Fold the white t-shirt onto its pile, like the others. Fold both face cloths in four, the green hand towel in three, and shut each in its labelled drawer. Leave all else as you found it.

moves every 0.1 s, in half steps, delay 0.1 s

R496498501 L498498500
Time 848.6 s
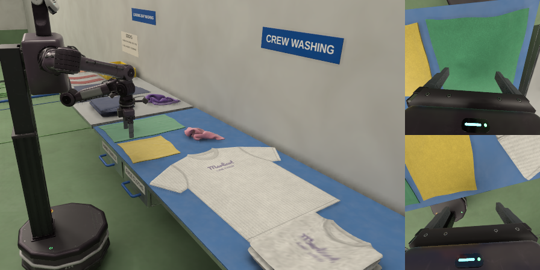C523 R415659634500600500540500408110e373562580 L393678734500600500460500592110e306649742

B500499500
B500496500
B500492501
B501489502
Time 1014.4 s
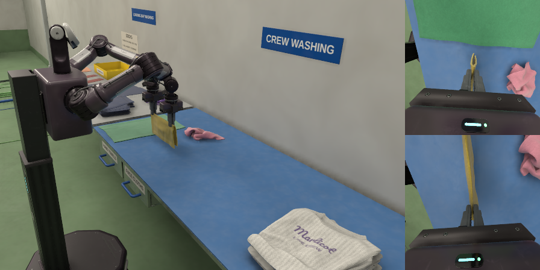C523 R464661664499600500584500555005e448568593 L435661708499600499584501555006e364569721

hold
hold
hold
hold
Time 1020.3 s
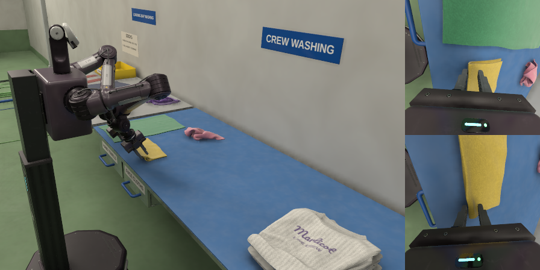C523 R431692641541587528573451548025e456590594 L402692685541587529573450547025e374582720

R487466494489502516500 L488466492487500517500
R491464495489500516500 L493462493489500516500e452468527
R498460498491500516500 L498460498491500516500e457470520
R502458502490500514500 L502460500490500514500e455476520
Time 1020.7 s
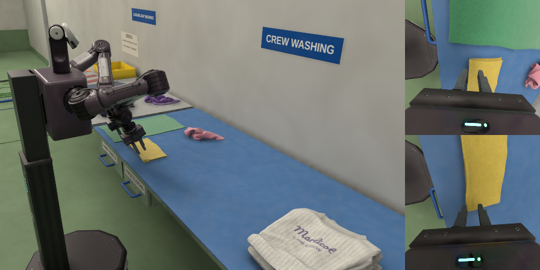C523 R429683640529594520579465551025e455582583 L400683684528594520578465551025e362575726

R507458505490500512500 L507458505490500512500
R512456510490500512500 L512456510490500512500
R517454515492500514500 L519456513492498514500
R523454516492500514500e490482479 L523454516492500514500
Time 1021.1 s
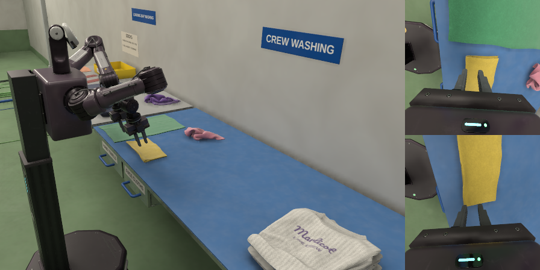C523 R431675641521597514581475553025e454579577 L402675685520597514581476553025e355571729

R527454517492500512500e490478492 L528452519490500512500
R530450523492500512500e486468500 L532450523490500512500
R530454523492500512500e483464507 L530456523494500511500
R525466518493500507500e488476510 L524468518495500509500
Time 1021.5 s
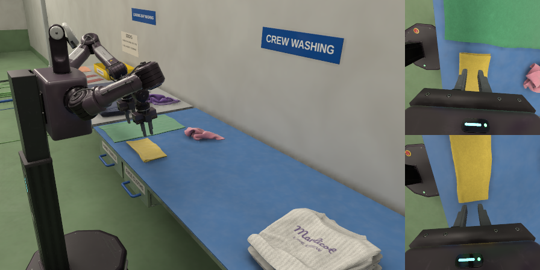C523 R438664646511599508583487554025e452573574 L409664690510599507583487555025e350568730

R514480510497500505500 L514480510
hold
hold
R498498498
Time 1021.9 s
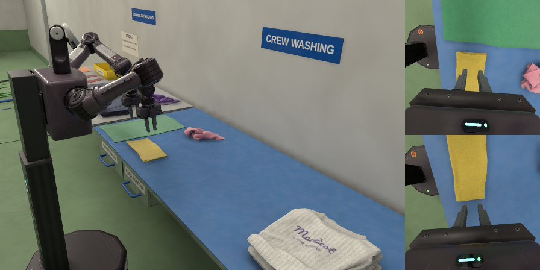C523 R441661648507600505583491555025e450570575 L412661692507600506583491555025e350567729

hold
B503500501
B511500503
B522499507
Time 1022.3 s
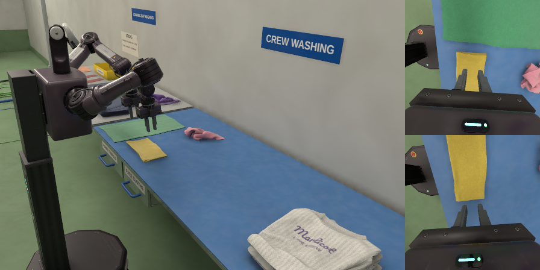C523 R442660649508600506583490555025e452570576 L413661693508600506583490555025e351567730

B532498510
B538497512
B539497512
B535497510
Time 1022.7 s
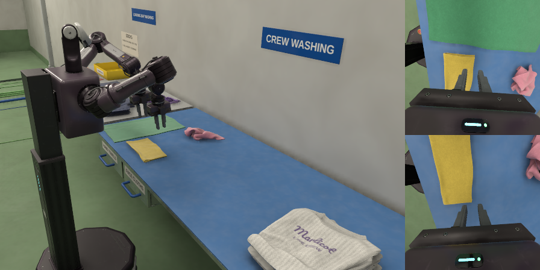C523 R453661660507600506582491557025e462570585 L423661703507600506581491558025e358567736

B527498508
B517499505
hold
hold
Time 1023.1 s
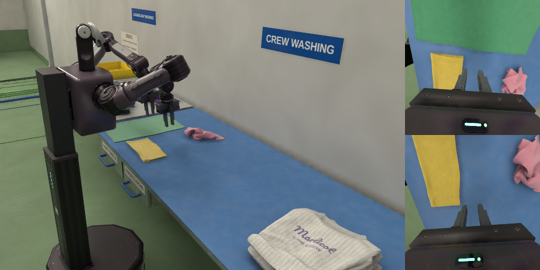C523 R461661668507600506580491559025e474570594 L430661710507600506580491559025e365567743

hold
hold
hold
hold
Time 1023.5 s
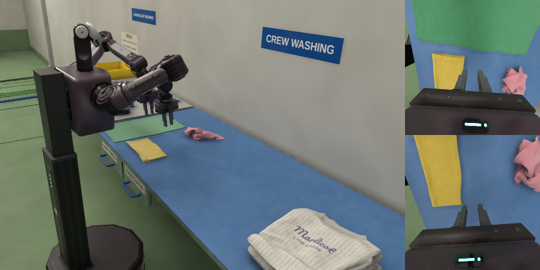C523 R461661667507600506580491559025e474570594 L430661709507600506580491559025e366567743

hold
hold
R514498508502500498535 L509498506502500498535
R534498518 L525498518
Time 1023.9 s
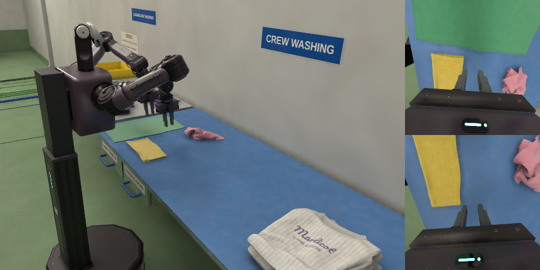C523 R461661667508600506580490559025e474570594 L430661710507600506580490559025e366567743

R552500529502500498500 L542500529502502498500
R564500538503502495500 L553500537502502498500
R566500539505502493500e499500527 L556498539501500496500
R565498537505502493500 L553496537503500495500
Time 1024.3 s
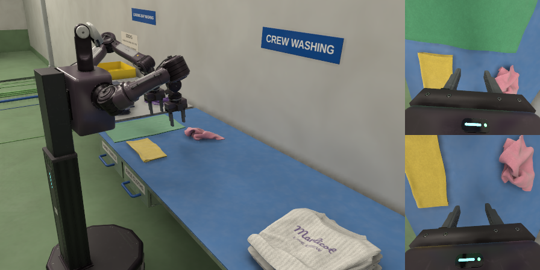C523 R476661676511599508580487558060e474571599 L442661718510599507580488558060e371568742

R565494537505500493500 L551498536503502495500e530502485
R565496537503500493500 L551498536503502495500
R566498539503502493500 L553496537503502495500
R568498541505502495500 L556498539503502495500
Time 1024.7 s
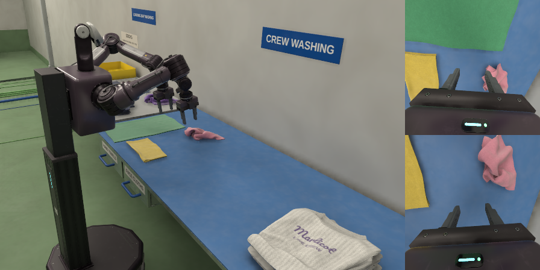C523 R489661683515598510580482557060e474572604 L453661725512599509581485557060e375569739

R566498539505502495500 L554498539503500495500
R565498537505502493500e494508544 L553498537503500495500
R565496537505500493500 L553496535503502495500
R564496538503500493500 L551496534503502495500
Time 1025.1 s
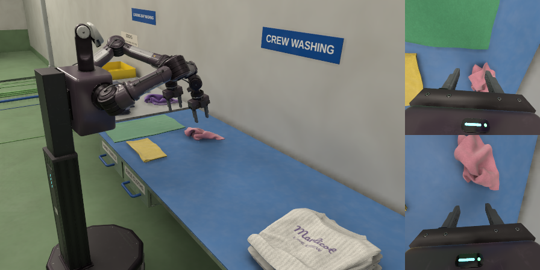C523 R505661692518597513580478555060e474574611 L466661734515598511581482556060e382572735

R550498530503502495500 L539498528
R532498519503502495500 L526500520502500498500e523508482
R516496507 L512496508
hold
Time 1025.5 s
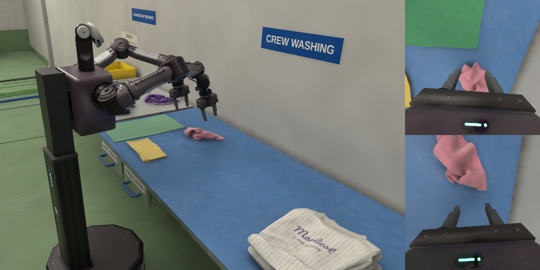C523 R516661698521597514580474554060e473576619 L475661740516598512581480555060e388574731

L496498499
L496500501500500498500
hold
hold
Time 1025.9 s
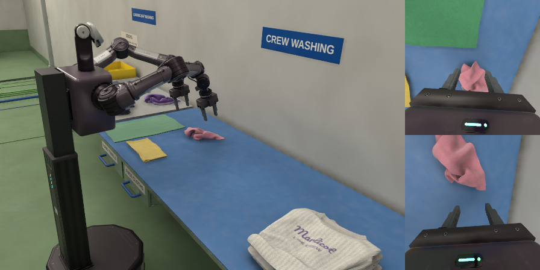C523 R516660698522596515580474554060e473576619 L474661739517598512581479555060e389574731

hold
hold
R496498499 L496496499
R496498499
L496498499
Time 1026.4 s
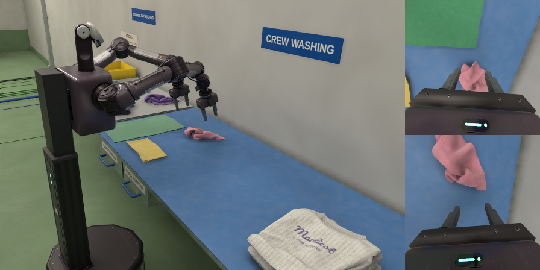C523 R515661698522596515580474554060e473576619 L474660739517598512581479555060e388574731

hold
hold
L500498500502506502477
L502498500505514503500
L506500499505520503500
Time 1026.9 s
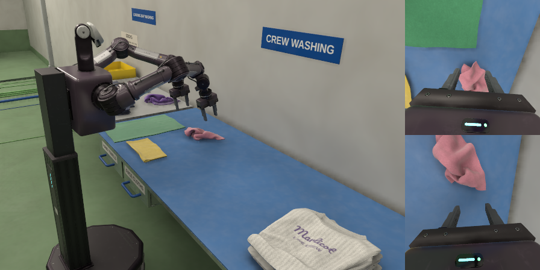C523 R515660698522596515580474554060e473576619 L475660740517598512583479552060e389573731

L510502498507526505500
L510504498507528505500e522518488
L510506498507528505500e521522490
L510508500507526505500e522520486
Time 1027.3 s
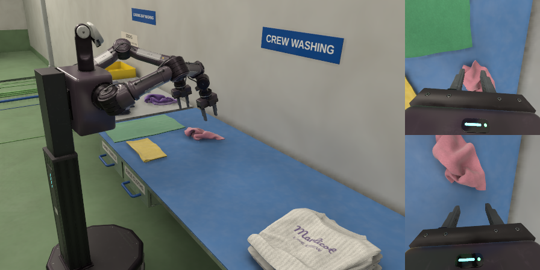C523 R516660698522596515580474554060e473576619 L477661739516598514592480534037e392574728

L510508500507526505500e522522486
L510508498507528505500e522518484
L510510498507528505500e522520484
L512512498507526505500e524528486
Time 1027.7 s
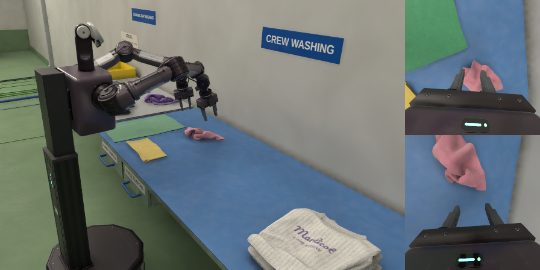C523 R515660698522596515580474554060e473576619 L480663739515598516598483512037e395577726

L512514500507526505500
L512516500507528505500
L512516498507528505500e520528484
L512518498507526505500e520536486
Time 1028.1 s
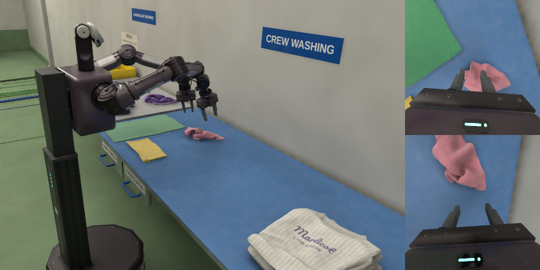C523 R515661698522596515580474554060e473576619 L484667739514597518598488488037e400583722

L512520500507526505500e521534482
L512520498507528505500e521530480
L514520498507528505500e520534478
L514524498507526503500e522538478
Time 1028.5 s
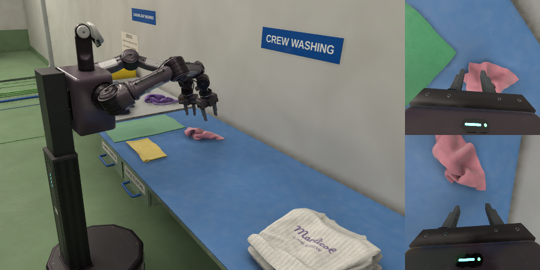C523 R516660698522596515580474554060e473576619 L488672739515597520595492469037e403587720

L512526500507526505500e519540478
L512526500507528505500e521538472
L512528498507526505500e521540470
L512534498507520503500e521548470
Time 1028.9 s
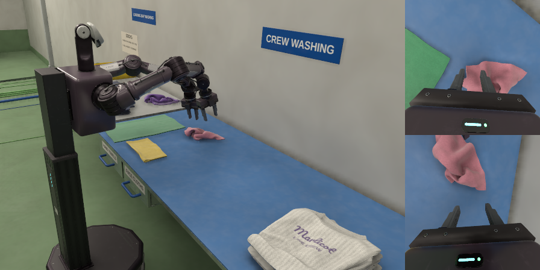C523 R516661698522596515580474554060e473576619 L492678739515597521586498450037e407594715

L512542498504514501500
L509540496502508500500
L504532497
L498518500
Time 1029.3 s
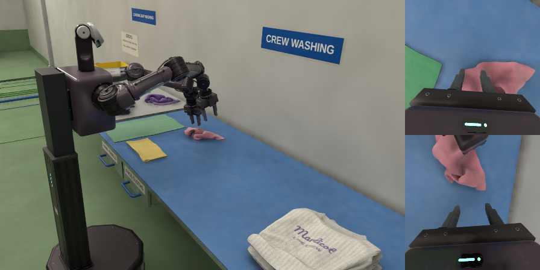C523 R516661698522596515580474554060e473576619 L495688738516596522581500442037e411605708

hold
hold
hold
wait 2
L487498498
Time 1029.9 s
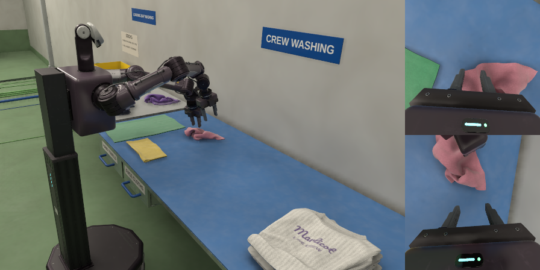C523 R515660698522596515580474554060e473576619 L496688739516596523581500442037e411606707

hold
hold
hold
L492498499
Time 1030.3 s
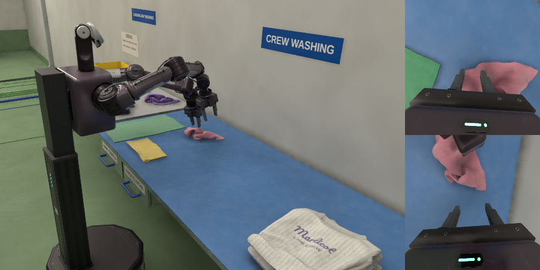C523 R516661698522596515580474554060e473576619 L495689738516596523581500442037e411605709

hold
L492502499
L492508499
L493514497
L493518495502500500500
L493520497
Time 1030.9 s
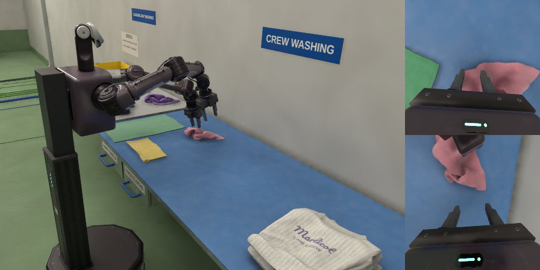C523 R515661698522596515580474554060e473576619 L495691738516596523581500442037e411607708

L493520497502500498500
L493516497
L492510499
L491504497
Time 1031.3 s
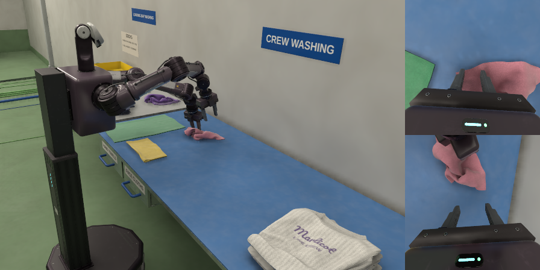C523 R516661698522596515580474554060e473576619 L495695738517596524581500442037e411609707

hold
L492498499
hold
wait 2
L492500499
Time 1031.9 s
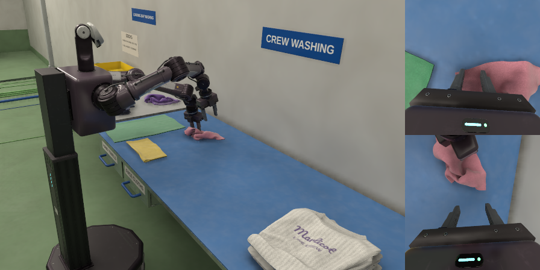C523 R516661698522596515580474554060e473576619 L495696738517596524581500442037e411610707

L492504499
L494504499
L494502501
L492504501
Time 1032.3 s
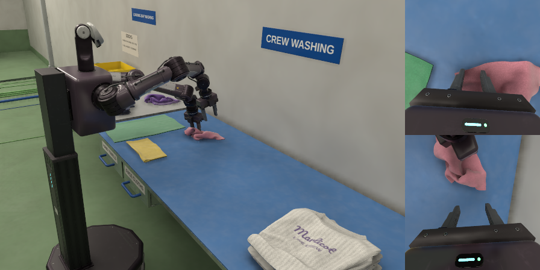C523 R515660698522596515580474554060e473576619 L496697738517596524581500442037e411612706

hold
hold
L492504501
hold
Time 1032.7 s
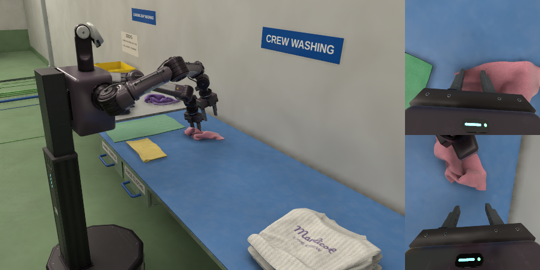C523 R515660698522596515580474554060e473576619 L496697738517596524581500442037e411612706

hold
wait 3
L492504499500500500490
L492506499500500500490
L490504500500500500490
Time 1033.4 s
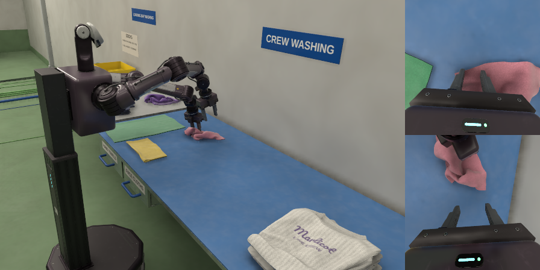C523 R515660698522596515580474554060e473576619 L496697738517596524581500442037e412613705

hold
L492506499500500500490
L492506499500500500490
L490504500500500500490
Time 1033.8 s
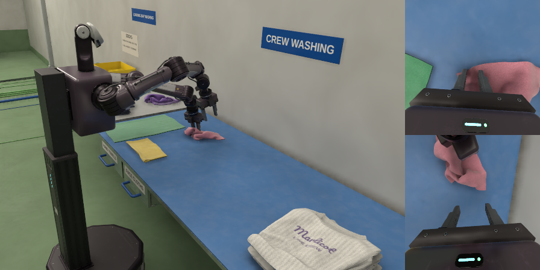C523 R515660698522596515580474554060e473576619 L496697738517596524581500442027e412613705

hold
hold
L491506497500500500491
L491506497500500500492
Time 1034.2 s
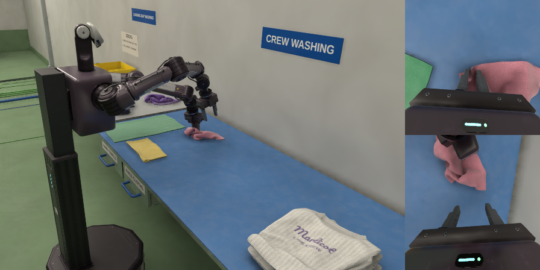C523 R515661698522596515580474554060e473576619 L496697739517596524581501442010e411612705

L489504498498500500495
L489506498
hold
hold
hold
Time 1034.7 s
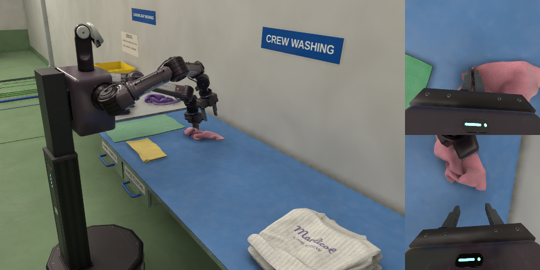C523 R515660698522596515580474554060e473576619 L496697738517596524581500442005e412613705

L489504498500500500490
hold
L489506498
hold
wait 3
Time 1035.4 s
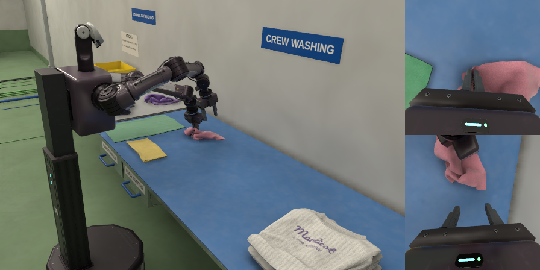C523 R515660698522596515580474554060e473576619 L496697738517596524581500442004e411612705

L489508498
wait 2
R504506501502504502477 L484498501496504499500
R513512504505510505500 L478486504493510497500
R518518509507516507500 L475470506491514495500
R518520511507518507500 L471460507489518494500
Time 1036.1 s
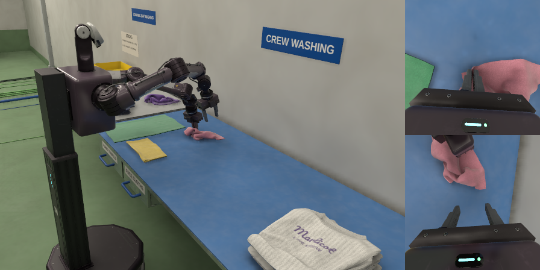C523 R517662698520597516582474551060e473578619 L494696739519596522579498439004e409608713

R514520510507520507500 L468464506489518494500
R510518512510520508500 L468474506489516494500
R508518513510520510500 L468482506489514496500
R507518515508520511500 L469484508491514497500
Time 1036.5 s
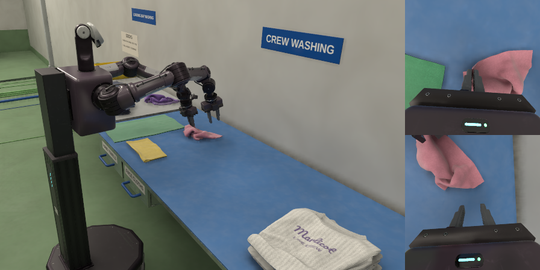C523 R522667701516597520591478534037e475585622 L488689741526596510569489429004e397597732

R503518520508520511500 L467488508491514497500
R500516520508520511500 L467490510489512498500
R496514521508522511500 L465492510489512498500
R492512524508520511500 L467494508491512497500
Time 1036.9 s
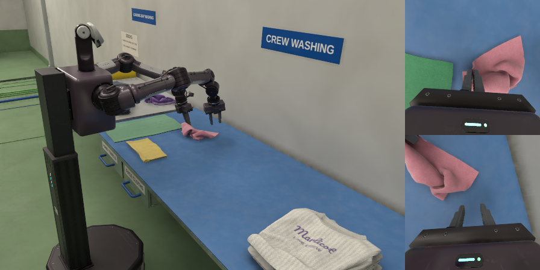C523 R523671705512597523597484520037e475589626 L482687742527596502563483424004e391594738

R491508518507516507500 L473496507493510497500
R492504512505510505500 L480496503496508499500
R494502503 L488498500
R496502499500502500500
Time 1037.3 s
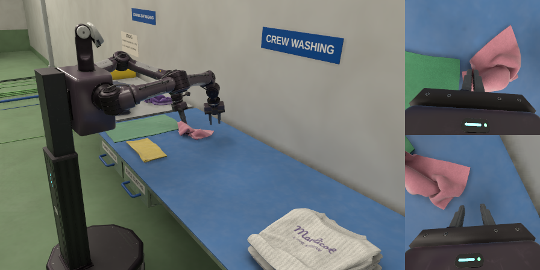C523 R522673710508596526599489507037e474593629 L476686744529596495557479420004e384593743

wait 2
L498498498
hold
L500498498
L504498499
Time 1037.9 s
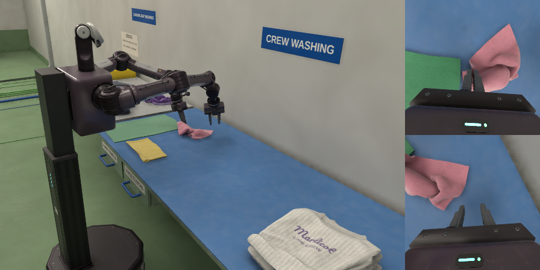C523 R522674710509596526599489506037e474593629 L476686744528596495557479420004e384593744

hold
hold
hold
hold
hold
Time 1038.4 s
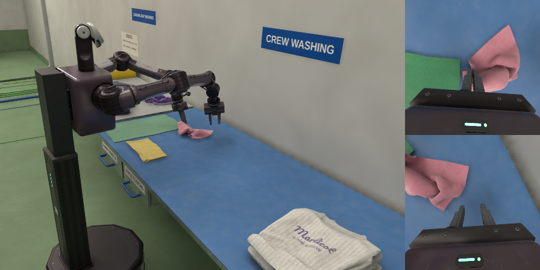C523 R522674710509596526599489507037e474593629 L477686744528596495557479420004e385594743

hold
R495498507502506502500
R491498516504512501500
R486500525506518501500
R485502529508522501500
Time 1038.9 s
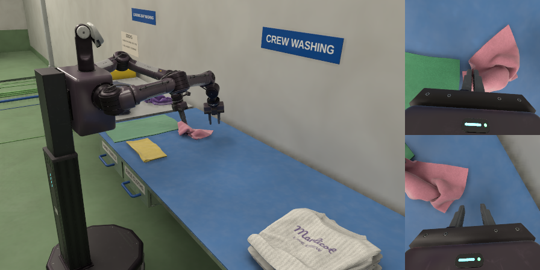C523 R521674712509596527599490502037e474594630 L477686744528596495557479420004e385594743

R485506531508524501500
R487508531507526503500
R487508531509526503500
R489512528508524501500
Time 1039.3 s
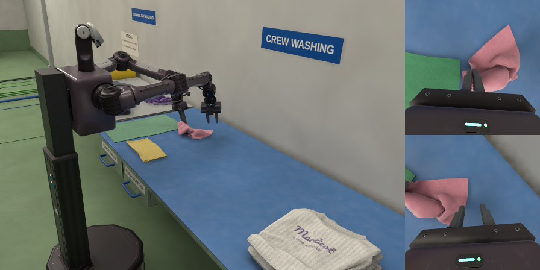C523 R519675720513594531598492483037e473597633 L477686744529596495557479420004e385594743

R488514526508524501500
R488514526509524503500e481516530
R492516524508524501500
R492514524508524501500
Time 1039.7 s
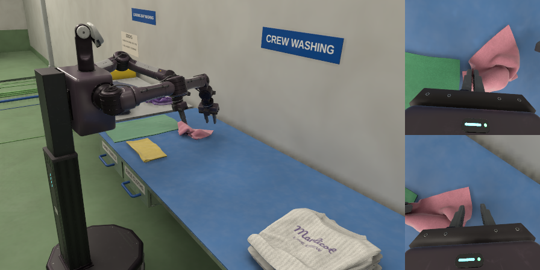C523 R517679727519592533592495462037e470601638 L477686744529596495557479420004e385593743

R492518522507524503500
R494520521506524501500
R494526521506520501500
R493530519506516499500
